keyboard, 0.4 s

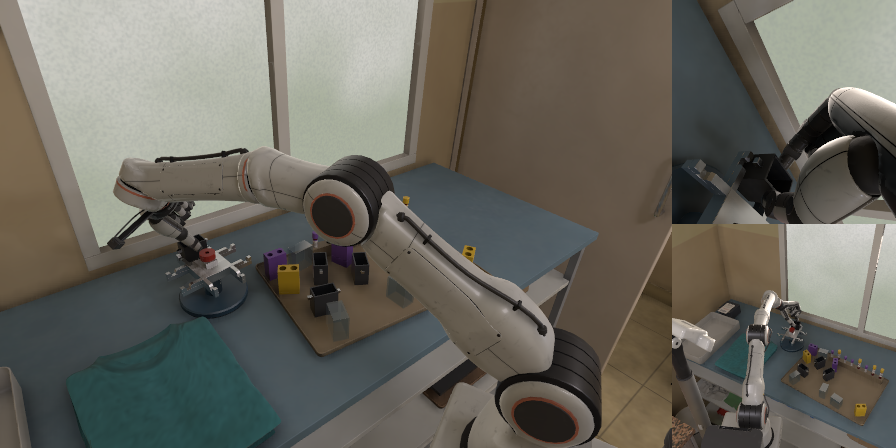R -346 579 869, 38 86 33, -68 2 73, 16, tips 21 40 176, 21 91 178, 9 64 89, -14 60 79, -31 60 72. Base. Camera 709, 1 52 85, 100 -1 0

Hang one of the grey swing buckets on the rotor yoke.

> d1 f13 x14 thumb -2 -18 6 index -3 17 7
